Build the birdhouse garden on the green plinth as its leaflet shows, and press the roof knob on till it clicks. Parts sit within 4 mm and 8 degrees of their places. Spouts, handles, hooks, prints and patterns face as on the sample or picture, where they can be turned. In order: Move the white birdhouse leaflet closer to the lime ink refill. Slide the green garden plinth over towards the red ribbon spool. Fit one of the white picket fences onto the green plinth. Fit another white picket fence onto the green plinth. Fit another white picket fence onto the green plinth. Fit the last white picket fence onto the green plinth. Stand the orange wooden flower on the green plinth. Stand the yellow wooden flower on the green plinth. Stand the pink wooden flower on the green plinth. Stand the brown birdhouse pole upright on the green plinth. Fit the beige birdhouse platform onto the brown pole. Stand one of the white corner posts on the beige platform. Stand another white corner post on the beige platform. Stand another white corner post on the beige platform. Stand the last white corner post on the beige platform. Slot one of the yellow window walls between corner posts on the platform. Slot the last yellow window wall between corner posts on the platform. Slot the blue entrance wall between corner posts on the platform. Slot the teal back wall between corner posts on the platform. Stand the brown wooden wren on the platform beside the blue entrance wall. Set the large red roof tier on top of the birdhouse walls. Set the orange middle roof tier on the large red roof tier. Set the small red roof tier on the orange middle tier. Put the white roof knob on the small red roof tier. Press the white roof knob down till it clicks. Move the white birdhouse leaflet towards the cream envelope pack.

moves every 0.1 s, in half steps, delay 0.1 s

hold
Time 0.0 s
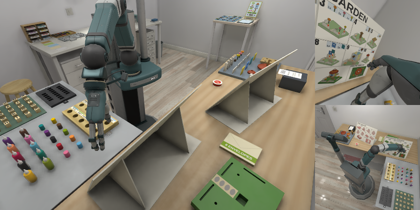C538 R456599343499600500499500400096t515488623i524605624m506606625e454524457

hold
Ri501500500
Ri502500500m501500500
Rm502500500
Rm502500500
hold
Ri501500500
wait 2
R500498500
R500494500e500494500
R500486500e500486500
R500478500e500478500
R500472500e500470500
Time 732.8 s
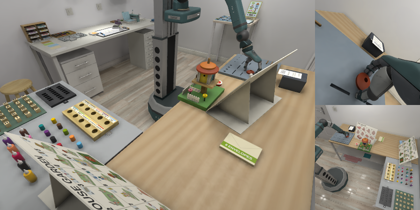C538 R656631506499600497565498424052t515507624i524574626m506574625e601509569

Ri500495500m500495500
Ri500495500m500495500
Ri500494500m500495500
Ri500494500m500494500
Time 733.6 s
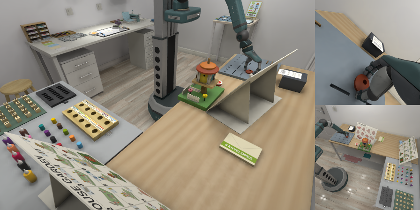C538 R656631506500600497565498424044t515508624i524567625m506567625e601509569

Rt501513500i500495499m500495499
Ri500494499
Rt501513499
hold
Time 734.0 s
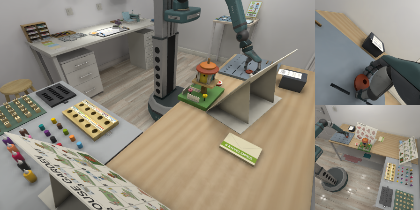C538 R656631506499600497565498424043t515508624i524567626m507566626e601509569

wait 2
R500498498
R500490498
R500478500
R500468502t501510500i499496499m500496499
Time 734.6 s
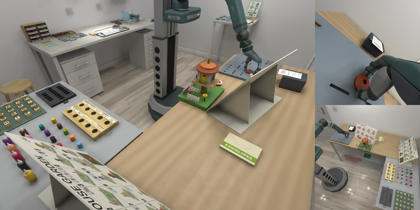C538 R656630505500600497565498424043t515509624i524567626m507566626e600508570

R500470500
R500478500
R500486500
R500492500
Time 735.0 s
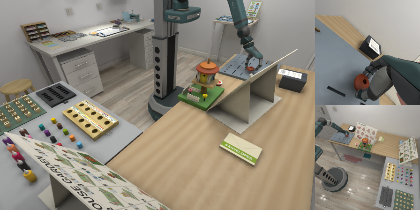C538 R656624506500600496565497424043t515509624i524567626m507567626e600504571

hold
hold
hold
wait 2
R488486492500502500500
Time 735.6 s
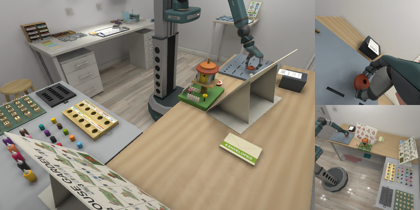C538 R656623505500600496565497424043t515509624i524567626m507567626e599503571

R473470481500506500500
R456454466500508500500
R440446458500512500500
R428440452500514500500
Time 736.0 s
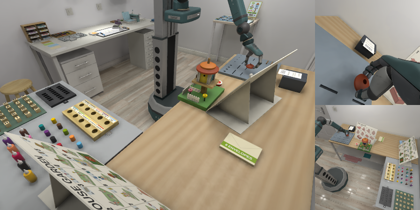C538 R649616501500600496561497421043t515509624i524567626m507567626e594497570

R421438447500516500500
R419438446500516502500
R418440444502516502500
R416442444500516500500
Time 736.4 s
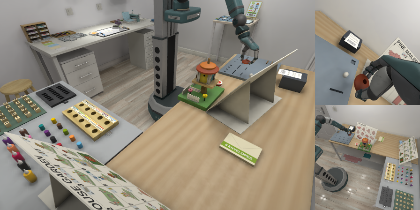C538 R633603490499600496552497414043t515509624i524567626m507567626e584488569

R414442443500518500500
R412446443500518500500
R412448441500516502500
R412454441500516502500
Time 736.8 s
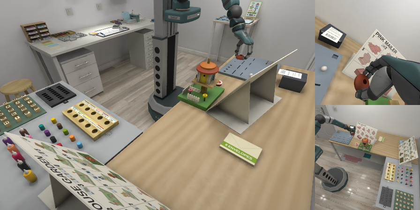C538 R616592478499600497540498409043t515509624i524567626m507567626e575483568

R409456440500518500500
R409460440500518500500
R407462438500516500500
R407466438500516502500
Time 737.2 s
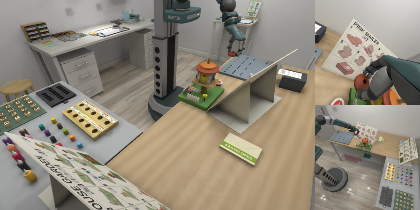C538 R597582465498600497529498404043t515509624i524567626m507567626e566483565

R407468438500516500500
R405472439500516500500
R405476440500516500500
R415480445500514500500
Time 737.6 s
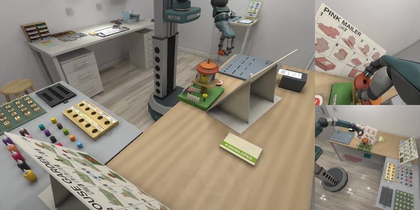C538 R578576452498600498517499401043t515509624i524567626m507567626e558489560

R427488454500510500500
R446498469498508500500
R468506482
R484506491500502500500
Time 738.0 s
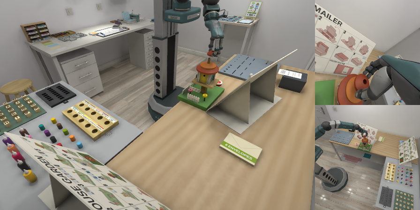C538 R564574444498600498509499400043t515509624i524567626m507567626e554495557

R491506496
hold
R498500500498500500500
hold
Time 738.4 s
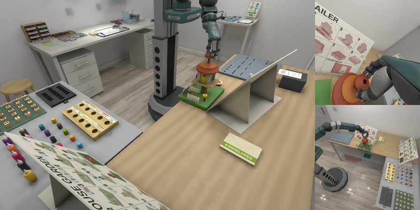C538 R563575443497600499509499400043t515509624i524567626m507567626e553496556

hold
hold
R498506500
R498512502498500500500
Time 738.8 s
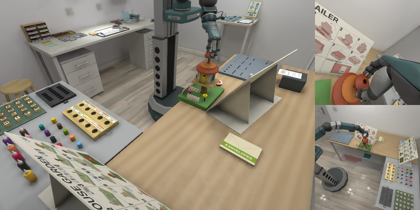C538 R563576443497600498509498400043t515509624i524567626m507567626e553496556

R498512502
R500508502
R500508500
R500510500
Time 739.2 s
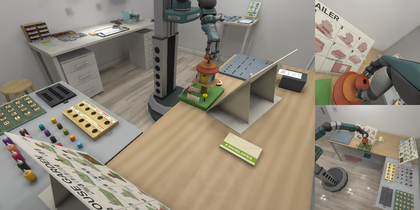C538 R562578443497600497509497400043t515509624i524567626m507567626e553496556

R500512500
R500516502
R500522502
R502524500
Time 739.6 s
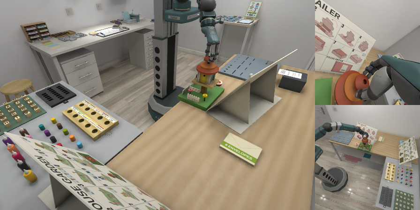C538 R562581444497600497509498400043t515509624i524567626m507567626e553497556

R502520500
R500514500
hold
hold
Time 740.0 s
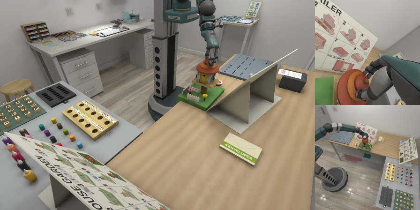C538 R563584443497600497509497400043t515509624i524567626m507567626e553499555

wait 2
R500502500t501511500i499495499m499495498
Rt501510500
hold
Rt501511499
